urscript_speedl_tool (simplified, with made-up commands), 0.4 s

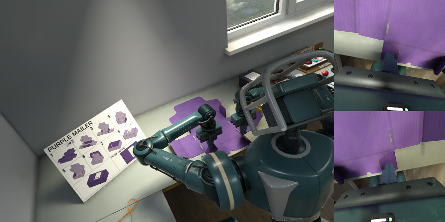R 217 841 821, 0 100 0, 92 0 38, 0. L 48 842 757, 0 100 1, 92 0 39, 0. Base. Camera 1698, -12 61 78, 98 19 0

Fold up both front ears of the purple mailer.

right: speedl(in_tool([0.001, -0.024, 0.081, 0.00, 0.00, 0.00]), a=5)
right: rq_move(255)
left: speedl(in_tool([-0.002, 0.025, 0.085, 0.00, 0.00, 0.00]), a=5)
left: rq_move(255)
set_base([0.000, 0.000, 0.000])
